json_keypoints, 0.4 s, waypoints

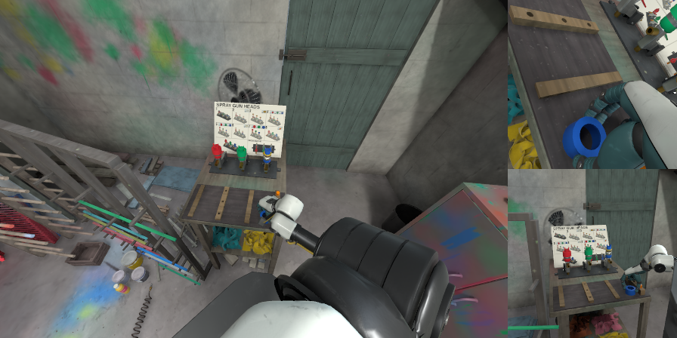R 325 -349 837, 0 0 -100, 99 -12 0, 44, tips 15 17 124, 24 75 125, 6 76 125, -9 40 61, -21 40 55. Base. Head -40 45. Camera 53 -57 1538, 54 -45 -71, -64 -77 0
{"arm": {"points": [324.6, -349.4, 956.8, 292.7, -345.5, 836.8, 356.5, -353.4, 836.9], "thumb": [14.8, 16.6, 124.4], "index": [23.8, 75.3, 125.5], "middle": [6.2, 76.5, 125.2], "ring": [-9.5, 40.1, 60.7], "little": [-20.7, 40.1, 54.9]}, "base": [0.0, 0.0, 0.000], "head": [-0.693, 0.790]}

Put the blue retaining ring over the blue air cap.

{"arm": {"points": [328.5, -351.9, 964.7, 304.0, -349.5, 844.7, 353.2, -354.1, 844.7], "thumb": [15.9, 35.8, 120.4], "index": [22.7, 66.1, 124.3], "middle": [6.1, 67.1, 123.1], "ring": [-10.4, 41.0, 57.3], "little": [-20.9, 40.4, 52.5]}, "base": [-0.1, 0.0, 0.000]}
